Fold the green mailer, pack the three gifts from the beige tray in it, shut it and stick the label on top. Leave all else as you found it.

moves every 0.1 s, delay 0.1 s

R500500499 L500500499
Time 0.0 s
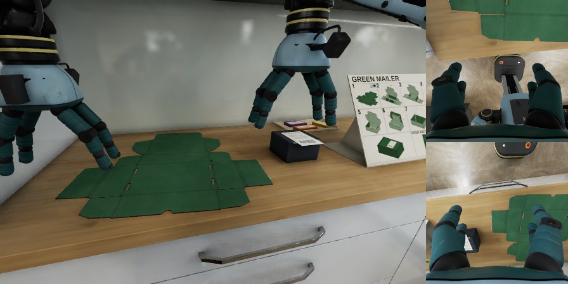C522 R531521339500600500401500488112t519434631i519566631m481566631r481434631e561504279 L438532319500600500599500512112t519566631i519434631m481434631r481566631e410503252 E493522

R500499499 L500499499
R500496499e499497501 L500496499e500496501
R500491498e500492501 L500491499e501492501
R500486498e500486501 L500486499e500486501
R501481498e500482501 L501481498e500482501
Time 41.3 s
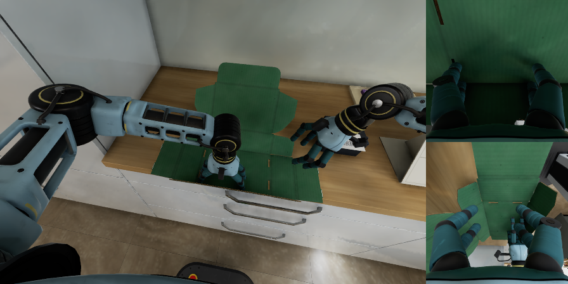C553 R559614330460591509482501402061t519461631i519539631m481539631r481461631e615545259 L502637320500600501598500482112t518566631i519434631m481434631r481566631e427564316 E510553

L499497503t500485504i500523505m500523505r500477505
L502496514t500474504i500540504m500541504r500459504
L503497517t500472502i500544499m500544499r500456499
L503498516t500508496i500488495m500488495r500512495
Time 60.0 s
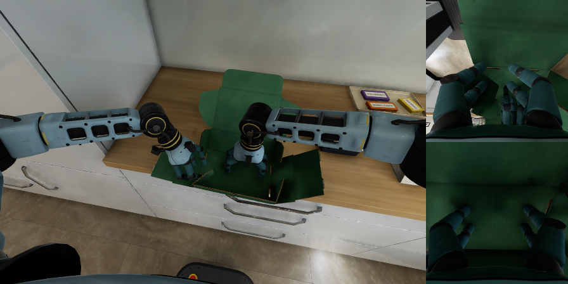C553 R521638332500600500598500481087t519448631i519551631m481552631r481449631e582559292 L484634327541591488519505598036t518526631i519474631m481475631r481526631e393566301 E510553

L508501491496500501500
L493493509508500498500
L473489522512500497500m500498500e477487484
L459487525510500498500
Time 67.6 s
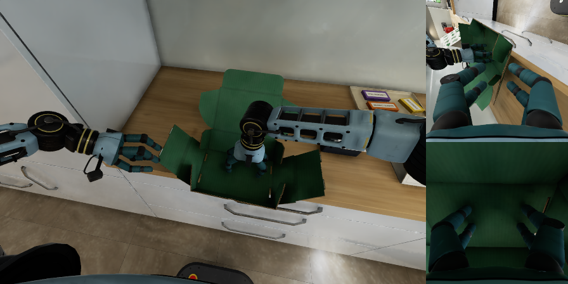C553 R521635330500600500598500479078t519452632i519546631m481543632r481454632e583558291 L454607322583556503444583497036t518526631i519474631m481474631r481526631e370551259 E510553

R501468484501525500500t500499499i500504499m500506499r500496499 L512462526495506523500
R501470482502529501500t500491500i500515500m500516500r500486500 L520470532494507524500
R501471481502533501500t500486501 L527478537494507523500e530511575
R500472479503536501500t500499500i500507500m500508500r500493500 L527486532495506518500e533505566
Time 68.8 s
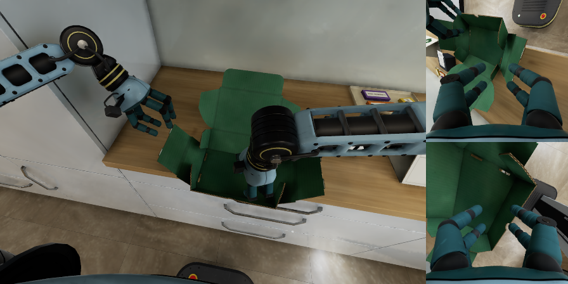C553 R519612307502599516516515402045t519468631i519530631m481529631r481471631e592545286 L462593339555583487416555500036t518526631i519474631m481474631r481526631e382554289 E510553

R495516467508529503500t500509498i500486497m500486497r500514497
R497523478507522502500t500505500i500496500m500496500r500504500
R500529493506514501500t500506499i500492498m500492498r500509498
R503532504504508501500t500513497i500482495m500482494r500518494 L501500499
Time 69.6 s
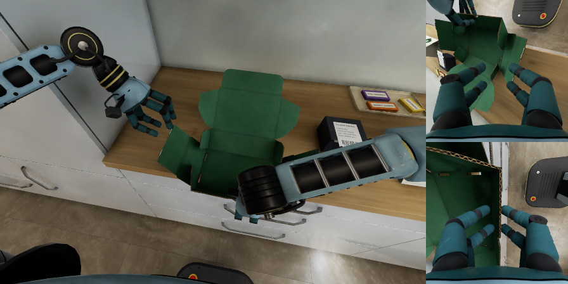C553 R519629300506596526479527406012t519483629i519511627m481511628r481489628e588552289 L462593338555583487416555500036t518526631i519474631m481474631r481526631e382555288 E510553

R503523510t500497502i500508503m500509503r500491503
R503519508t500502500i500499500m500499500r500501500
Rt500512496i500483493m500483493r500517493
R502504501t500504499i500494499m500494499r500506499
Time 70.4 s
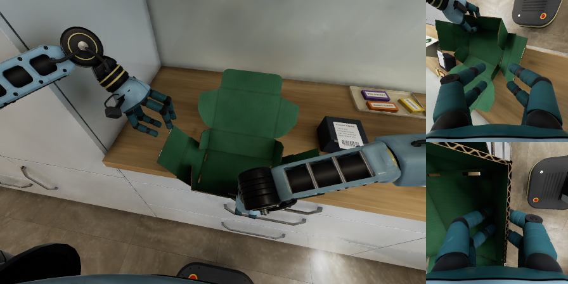C553 R520637304506596527479527406002t519489629i519507628m481508628r481491628e588557289 L462593338555583487416555500036t518526631i519474631m481474631r481526631e382555289 E510553

Rt500511494i500482490m500482490r500520489
Rt500517490i500473481m500473480r500530479
Rt500520487i500469475m500468474r500534473
Rr500535472
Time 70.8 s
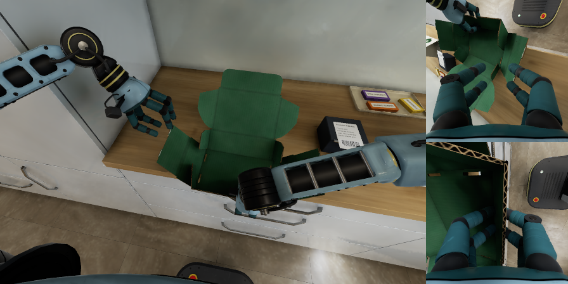C553 R520637304506596527479527406000t519492627i519505627m481506627r481493628e588557289 L462593338555583487416555500036t518526631i519474631m481474631r481526631e382555288 E510553

Ri500468475m500468474
L507500506498501502500t500498500i500503500m500503500r500497500
L518501520496504507500t500494498i500509498m500509498r500491498
R501500506 L529504532494506511500t500497500i500503500m500504500r500497500
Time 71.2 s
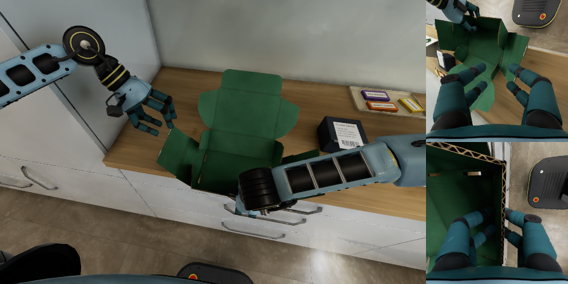C553 R520637305506596527478527406000t519492627i519505627m481505627r481493628e588557289 L464593340554583486416554500034t518525631i519475631m481475631r481525631e382555290 E510553

R503500518500498500500e498495501 L535507538494507513500t500501500i500498500m500498500r500502500
R504500528500497500500 L537510538494506513500r500504501
R505499532500497500500 L536513537494506512500
R504499530498498500500 L535516536494506511500
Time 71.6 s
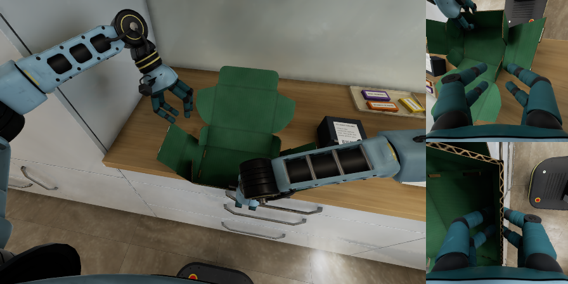C553 R520637311505596527481527406000t519492627i519505627m481506627r481493628e588555289 L474596353540588474409542503032t518525631i519476631m481476631r481524631e400555307 E510553

R504499525494498501500 L534521535495506511500
R503499518489499502500 L529527528496505509500
R503499511484499503500 L520536518498503506500
R502499507480500503500 L511535509500501504500
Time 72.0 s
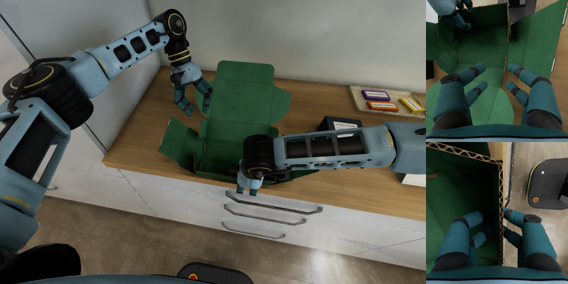C553 R521636319503598518482518403000t519492627i519505627m481506627r481493628e588555289 L484604364527589465405532507034t518525631i519475631m481475631r481525631e427555317 E510553

R501499505478500503500 L504523503
R500499504478500504500 L500511500501500501500
R500500504478500504500t500519489i500469475m500467473 L499503499
R500500504478500504500
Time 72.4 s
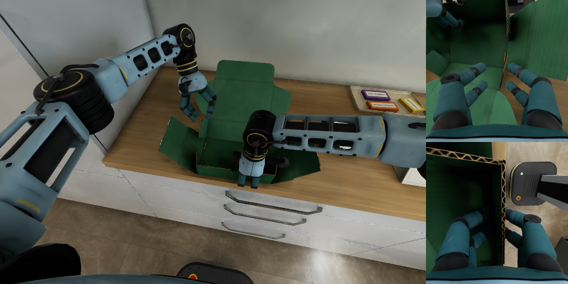C553 R521636321499600492482492402000t519492627i519505627m481506627r481493628e586557289 L486612366525590464405529507034t518525631i519475631m481475631r481525631e435558318 E510553

R501500504478500504500
R500500503482500504500
R500500501489500502500
R500500500495500501500 L500499498
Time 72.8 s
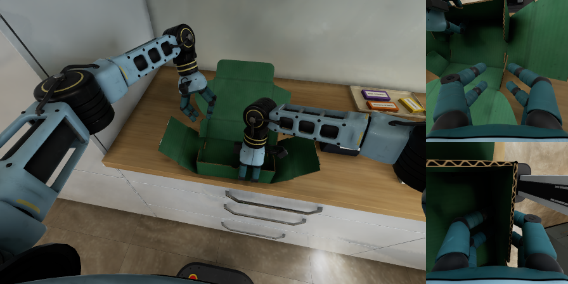C553 R521636322494595469483468407000t519492627i519505627m481506628r481493627e581561291 L486612366525590465405529507034t518525631i519475631m481475631r481525631e435558318 E510553

Ri500468473m500466471
hold
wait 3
R500500498 L500499497
R501499497 L499498496
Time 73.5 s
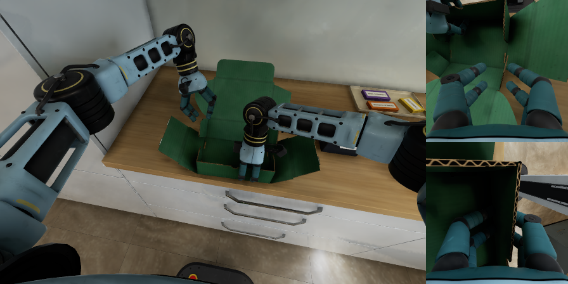C553 R521636322494594467483466407000t519492627i519505627m481506628r481493627e580562292 L486612366525590465405529507034t518525631i519475631m481475631r481525631e436558318 E510553

hold
hold
R500500498
hold
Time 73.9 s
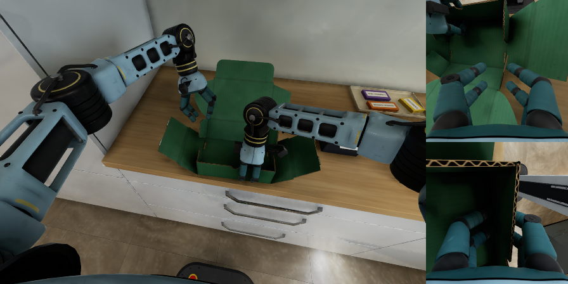C553 R522636321494594467483466407000t519492627i519505627m481506628r481494627e580562291 L486611365525590465405529507034t518525631i519475631m481475631r481525631e434558318 E510553

hold
B500497499
B500487497
Rt500518491m500465470r500533474 B500472493
B500461490
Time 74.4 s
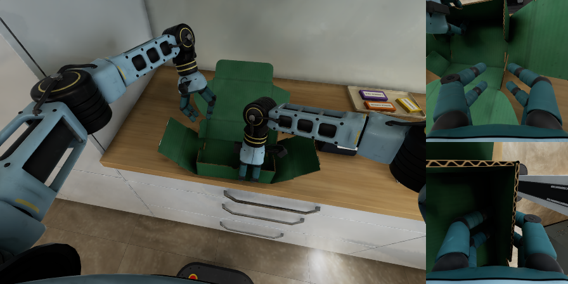C553 R523636321495594467483466407000t518492627i519505627m481506628r481494627e581562291 L487611365526590465405530507034t518525631i519475631m481475631r481525631e435558317 E510553

B500458489
B500464490
B500477494
hold
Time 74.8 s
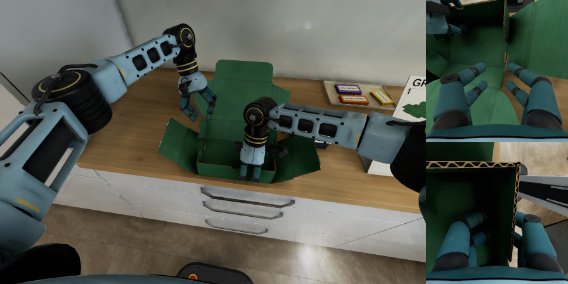C553 R520636322494594467484466407000t518492627i519505627m481506628r481494627e576562292 L485611365524590465404528507034t518525631i519475631m481475631r481525631e430558318 E510553

hold
hold
hold
hold
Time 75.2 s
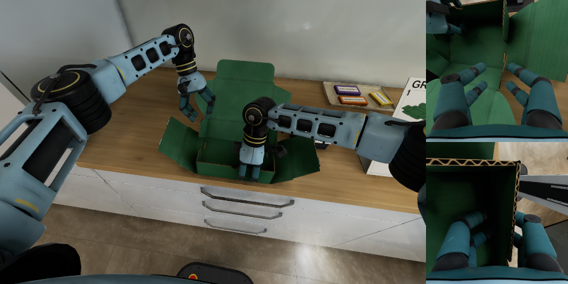C553 R522636321495594467483466407000t518492627i519505627m481506628r481494627e582562291 L486611365525590465405530507034t518525631i519475631m481475631r481525631e436558317 E510553

hold
hold
Ri500468472m500465468 L498500499
hold
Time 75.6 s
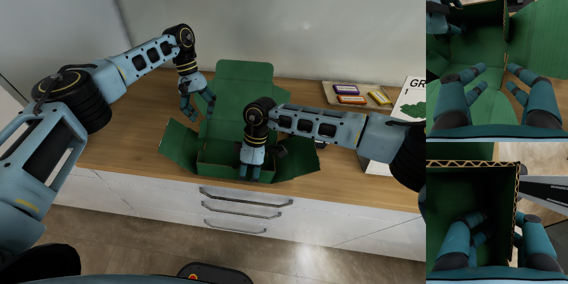C553 R521636321494594467483466407000t518492627i519505627m481506628r481494627e580562291 L486611365525590465405529507034t518525631i519475631m481475631r481525631e434558318 E510553

hold
hold
R501499499500500500500 L499508496501499500500t500497500i500503500m500503500r500498500
L498516494502498500500t500494499i500509498m500509498r500490498
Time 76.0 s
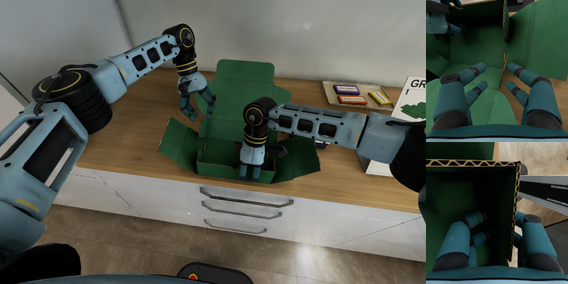C553 R522636321494594467483466407000t518492627i519505627m481506628r481494627e580562291 L486611366525590465405529507034t518525631i519475631m481475631r481525631e435558318 E510553

R500500499 L496522494503498500500t500496500i500503500m500504500r500496500
L497522494503498499500t500497501i500503501m500503501r500497501
L498516495t500489497i500516495m500516495r500484495
L499508496t500499501i500501501m500501501r500500501
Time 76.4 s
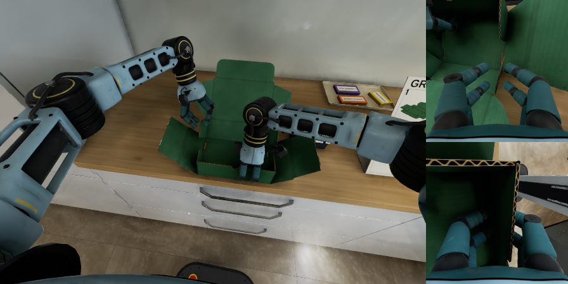C553 R522636322495594467483467407000t518492627i519505627m481506628r481494627e580562291 L485619364526591468405529506024t518520631i519480631m481480631r481519631e430561317 E510553

L500502498500499500500
Lt500499501i500499502m500499502r500500502
Lt500496500r500497501
Lt500495500m500504500r500495500
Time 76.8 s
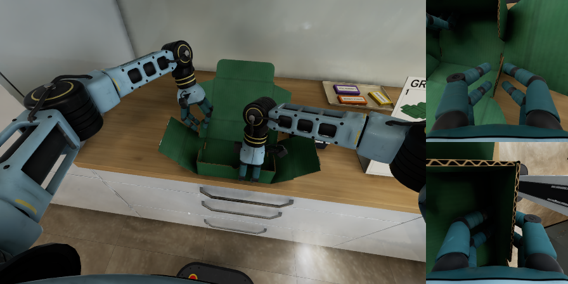C553 R522636322495594467483467407000t518492627i519505627m481506628r481494627e580562291 L485620364527591469405530505016t518516631i519484631m481484631r481516631e429562317 E510553

Lt500495500i500504500m500504500r500495500
Lt500495500i500504500m500504500r500495500
Lt500495500m500504500r500495500
Rt500517491i500467471m500465467 L500499498t500495500i500504500m500504500r500495500
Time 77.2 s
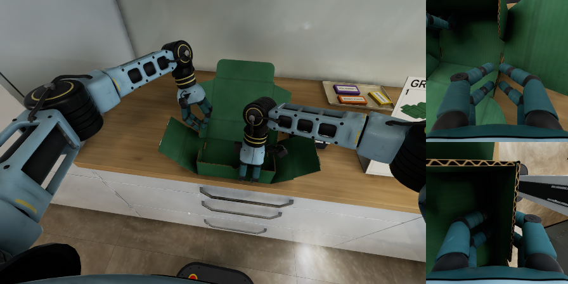C553 R522636322495594467483467407000t518492627i519505627m481506628r481494627e580562291 L485620364527591468405530505005t518510631i519488631m481488631r481510631e429562317 E510553

Lt500495500i500504500m500504500r500495500
Lm500499500
Lt501500500i500504501r500500499
Li500504500r500501499
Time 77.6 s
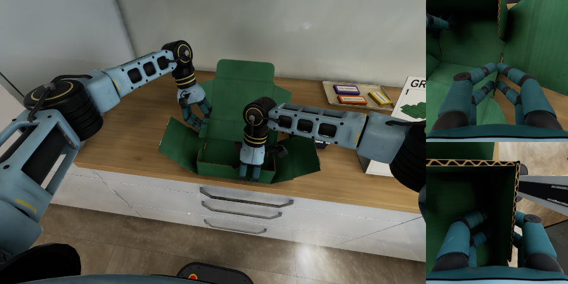C553 R522636322495594467483467407000t518492627i519505627m481506628r481494627e580562291 L485620364527591469405530505000t518506631i519492631m481489632r481506632e429562317 E510553

Lt500488494i500517491m500520491r500481490
Lt500476485i500531477m500535477r500466476
Lt500469477i500539464m500543464r500458463
Lt500470478
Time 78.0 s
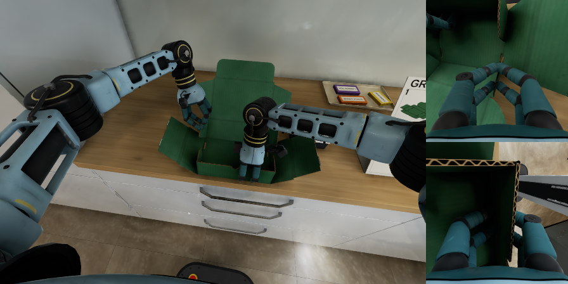C553 R522636322495594467483467407000t518492627i519505627m481506628r481494627e580562291 L485620364527591468405530505000t519505630i519495630m481491630r481504630e429562317 E510553

L500499498501500500500t500471479i500538466m500542465
L500500492505502499500
L499500483510503498500
L499501476513504497500
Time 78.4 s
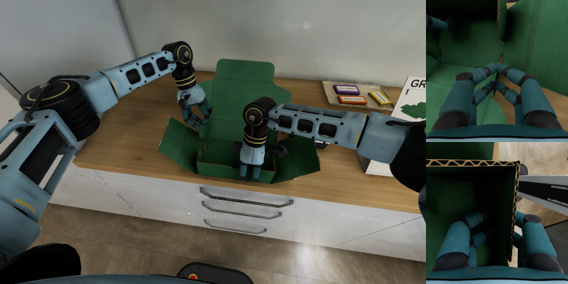C553 R522636321495594467483467407000t518492627i519505627m481506628r481494627e580562291 L485620363526592471405530507000t519504630i519495630m481491630r481503630e427562316 E510553

L499503473513505496500
L500505473512506497500
L501508474511506497500t500476483i500533472m500537471r500465471
L501509477509504498500t500482489i500526481m500531480r500471480
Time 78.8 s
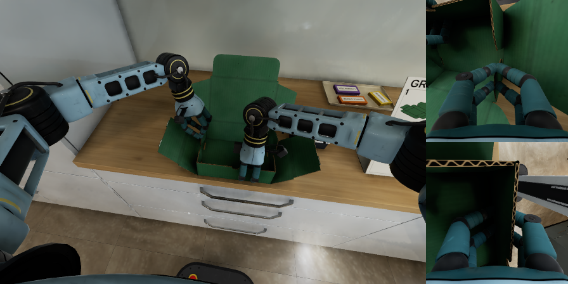C553 R522636321495594467483467407000t518492627i519505627m481506628r481494627e580562292 L485622355528595485406531518000t519504630i519495630m481491630r481503630e413562313 E510553

Rt500516492m500464466r500533475 L500509481506503498500t500488493i500518488m500523487r500479487
L499509485504501498500t500494496i500509494m500514493r500487493
L499509488503501499500t500501500i500499499m500505498r500497499
L500507492t500502500i500498500m500505498
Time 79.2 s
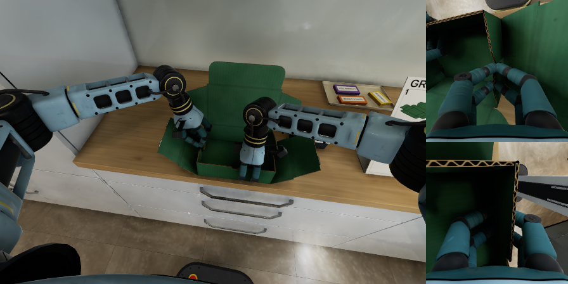C553 R522636321495594467483467407000t518492627i519505627m481506628r481494627e580562292 L485625349530595493408531523000t519505629i519493629m481489631r481503630e406563310 E510553

L500504496501500500500m500506498
L500503497500500500500
Lt500495498i500505498m500513495r500491496
Lt500484491i500521487m500530483r500474484
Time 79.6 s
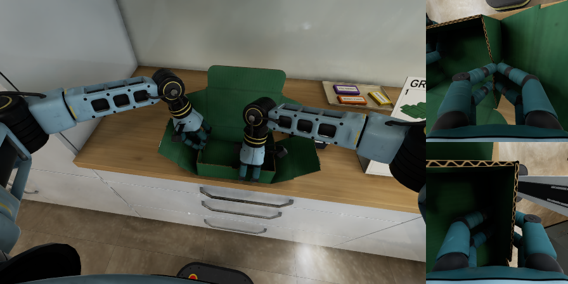C553 R522636321495594467483467407000t518492627i519505627m481506628r481494627e580562292 L485625348530595495408531524000t519507630i519493629m481488631r481504630e405563309 E510553

Lt500479486i500528479m500537474r500467475
Lt500486492i500520487m500529483r500474484
R501499500500499501500 Li500520489m500528484r500476485
Rt500512495i500471476m500468472r500528481 Lt500478484i500533474m500541468r500464469
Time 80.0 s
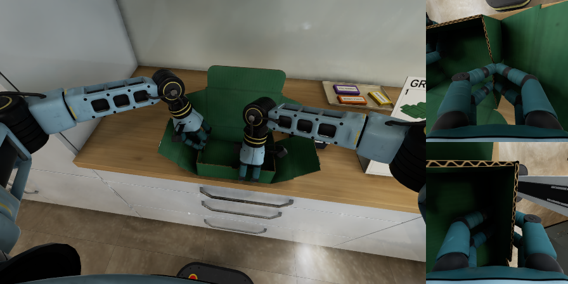C553 R522636321495594467483467407000t518492627i519505627m481506628r481494627e580562292 L485626348531595495408531523000t519504628i519494627m481490631r481503630e405563309 E510553

R501499500499498501500t500508497i500475481m500472477r500523486 Lt500475482i500537470m500544463r500461464
R502499499t500504499i500485491m500483489r500513493 Lt499474482
R502499499499498500500t500501499i500498499m500498499r500502499 Lr500462465
R502497499500498500500t500499500i500502500m500502500r500499500
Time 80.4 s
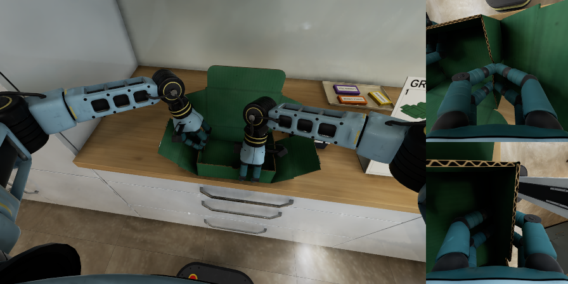C553 R522636322495594467486466407000t518491628i519505627m481507628r481492628e580562292 L485626348531595494408531523000t519503628i519494628m481490631r481502629e405563309 E510553

R501494498502498500500t500497500i500503500m500503500r500498500 Li500538469
R501488498505499500500t500499500i500500499m500500499r500500499
R501482498508499500500t500498500i500501500m500502500r500498500 Lt500474482
R501476498509500499500t500493501i500509501m500510501r500491501
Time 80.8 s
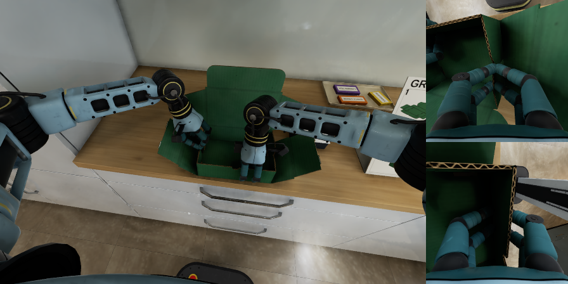C553 R522634321496595470487470406003t518489628i519508628m481509628r481490628e581561291 L485626348531595494408531523000t518503628i519494628m481490631r481502629e405563308 E510553

R500471497511500498500t500490502i500514502m500512502r500487502
R500466497512500498500t500489502i500515502m500513502r500487502 Li500539469
R500459497514500498500t500491502i500511502m500510502r500491502
R508456497513505501500r500494501
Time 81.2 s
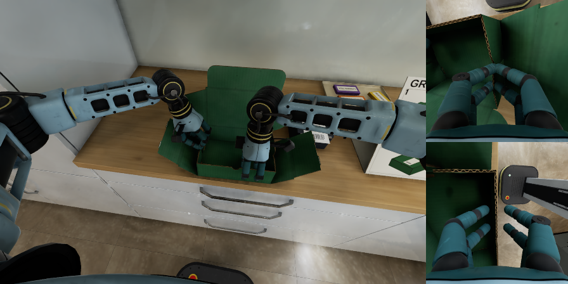C553 R522623321498599483487483402026t518479630i519521630m481521630r481478630e586554290 L485625348531595494408531523000t518503628i519494628m481490631r481502629e405563309 E510553

R523455498508515508500t500496501i500504501m500504501 Lt500473482
R539458499503524515500
R548460500499529519500
R551463500497531521500t500499500i500502500m500502500r500498500
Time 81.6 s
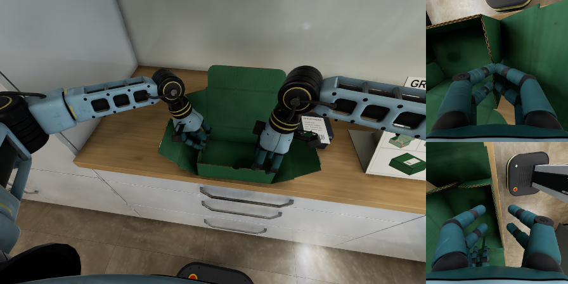C553 R531608321486599495470491405036t518474631i519526631m481526631r481474631e598547282 L485625348531595494408531523000t518503629i519494629m481490631r481502629e405563309 E510553

R550466499495531521500i500501500
R548472499493530521500
R547479499491529521500
R546487499489529521500t500499500i500501500
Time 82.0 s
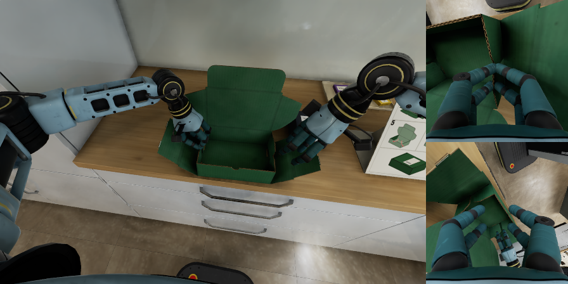C553 R547597321461592500442475423038t518473631i519527631m481527631r481473631e614548263 L485625348530595494408531523000t518503629i519494628m481490631r481502629e405563309 E510553

R545493499486528522500
R543498499484526522500
R541503499483525522500
R540509498483524522500m500501500r500499500
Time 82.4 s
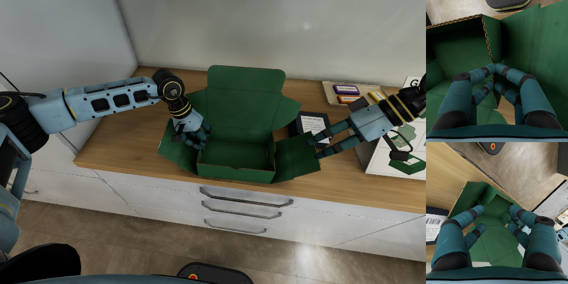C553 R562594321438578503431447451040t518472631i519528631m481527631r481473631e620551248 L484625348530595494408531523000t518503629i519494628m481490631r481502629e405563309 E510553

R539516499482524522500
R537526500482523521500
R533540501482521519500
R525553503484517516500e497514509
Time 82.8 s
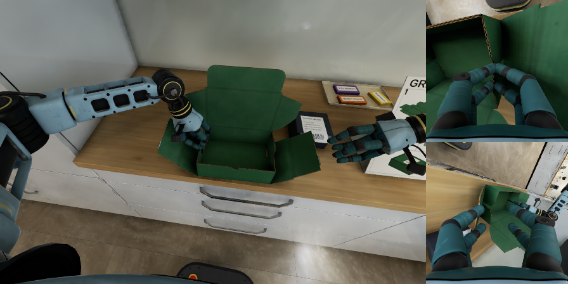C553 R575600322421561508439422484040t518472631i519528631m481528631r481472631e621555242 L484625348530595494408531523000t518503629i519494628m481490631r481502629e405563309 E510553

R514563504487513512500
R500563505491508507500t500502500i500497500m500497500r500503500
R482556504495504503500t500507499i500489498m500489498r500510498
R475542503t500503499i500496499m500495499r500504499
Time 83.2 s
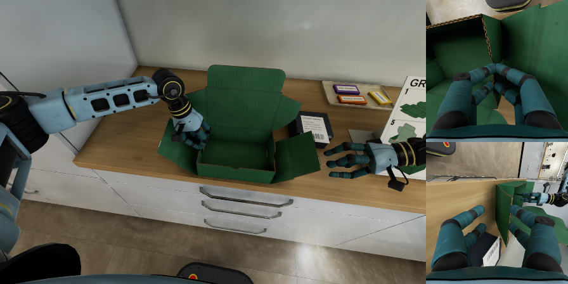C553 R579620323414550511451413505038t518473631i519527631m481527631r481473631e620561246 L484625348530595494408531523000t518503629i519494628m481490631r481502629e404563309 E510553

R480524501t500499500i500502500m500501500r500499500
R489510500500501499500i500505501r500496501
hold
Rr500498501
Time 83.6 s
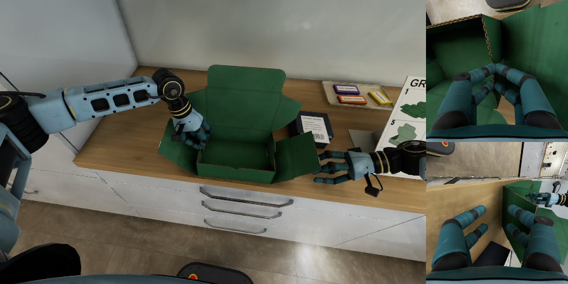C553 R573629324414550512451413506036t518474631i519526631m481525631r481475630e618565250 L484625348530595494408531523000t518503629i519494628m481490631r481502629e405563309 E510553

hold
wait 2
R499498499
R498498500
hold
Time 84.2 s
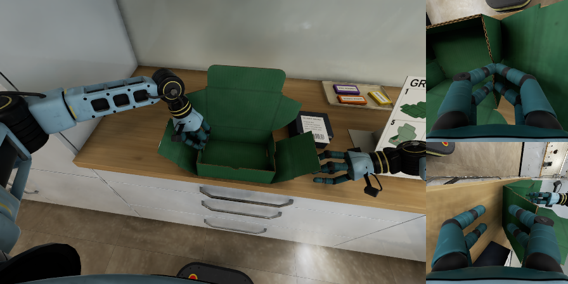C553 R573629324414550512451413507037t518473631i519526631m481526631r481473631e618565250 L484625348530595494408531523000t518503629i519494628m481490631r481502629e405563309 E510553

hold
hold
R487488500t500499500i500502500m500502500r500499500
R474478502500499500500t500498500
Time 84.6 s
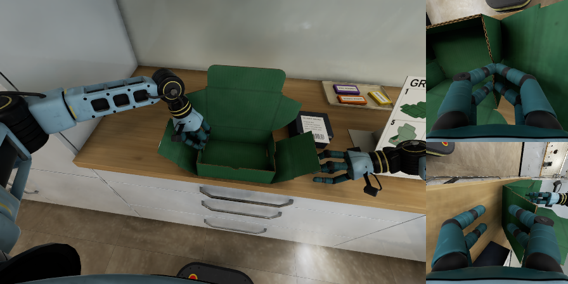C553 R573629324414550512450413507037t518473631i519526631m481526631r481473631e618565250 L484625348530595494408531523000t518503629i519494628m481490631r481502629e405563309 E510553

R463472503m500502500
R459473504r500499500
R456478505500500501500
R455484505500500502500
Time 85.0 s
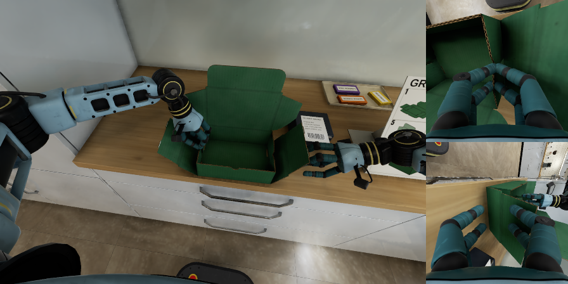C553 R561620326414550511450414506040t518472631i519528631m481528631r481472631e619562249 L484625348530595494408531523000t518503629i519494628m481490631r481502629e405563309 E510553

R456494505500500499500
R460503504500500495500
R467512503499500491500
R474518502499500487500m500501500e492495520
